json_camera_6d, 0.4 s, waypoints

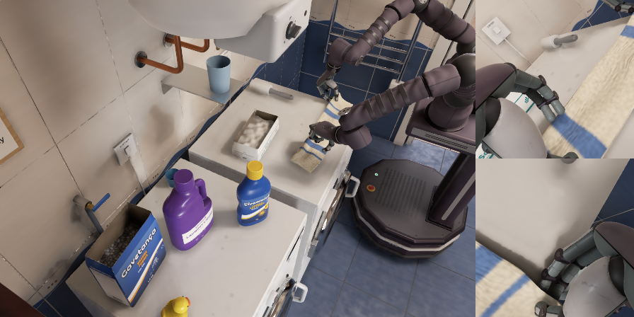R 437 -274 1665, 44 77 46, -75 3 66, 3, tips 15 21 139, 23 39 139, 5 39 139, -9 36 58, -23 35 52. L 327 -62 1430, -14 48 87, 50 79 -35, 49, tips 15 -10 139, 24 -74 141, 6 -74 141, -9 -32 70, -22 -32 62. Camera 1899, 0 -68 -73
{"right": {"position": [0.437, -0.274, 1.665], "rotation": [-0.500, 0.635, -0.589, -0.747, 0.028, 0.664], "gripper": 0.003, "thumb": [0.015, 0.021, 0.139], "index": [0.023, 0.039, 0.139], "middle": [0.005, 0.039, 0.139], "ring": [-0.009, 0.036, 0.058], "little": [-0.023, 0.035, 0.052]}, "left": {"position": [0.327, -0.062, 1.430], "rotation": [0.857, -0.380, 0.348, 0.495, 0.794, -0.354], "gripper": 0.049, "thumb": [0.015, -0.010, 0.139], "index": [0.024, -0.074, 0.141], "middle": [0.006, -0.074, 0.141], "ring": [-0.009, -0.032, 0.070], "little": [-0.022, -0.032, 0.062]}}

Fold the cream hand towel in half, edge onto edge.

{"right": {"position": [0.437, -0.274, 1.665], "rotation": [-0.500, 0.635, -0.589, -0.747, 0.029, 0.664], "gripper": 0.000, "thumb": [0.018, 0.047, 0.132], "index": [0.019, 0.030, 0.135], "middle": [0.005, 0.030, 0.133], "ring": [-0.009, 0.036, 0.058], "little": [-0.023, 0.035, 0.052]}, "left": {"position": [0.335, -0.048, 1.450], "rotation": [0.862, -0.374, 0.341, 0.479, 0.823, -0.307], "gripper": 0.049, "thumb": [0.015, -0.010, 0.139], "index": [0.024, -0.074, 0.141], "middle": [0.006, -0.074, 0.140], "ring": [-0.009, -0.033, 0.069], "little": [-0.023, -0.032, 0.062]}}
